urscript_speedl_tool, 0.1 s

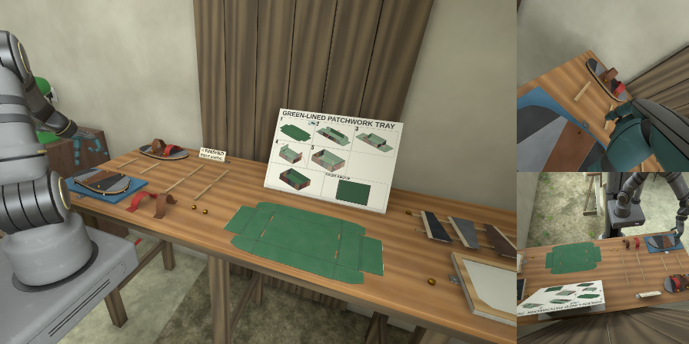R -570 380 828, 6 100 -2, 49 -1 87, 63, tips 13 -12 103, 13 90 103, 5 38 66. Base. Camera 486, 1 45 89, 100 -3 0

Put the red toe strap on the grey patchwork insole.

speedl(in_tool([0.000, 0.000, 0.000, 0.00, 0.00, 0.00]), a=5)
rq_move(63)
set_thumb([0.000, 0.000, 0.000])
set_index([0.000, 0.000, 0.000])
set_middle([0.000, 0.000, 0.000])
set_base([0.000, 0.000, 0.00])
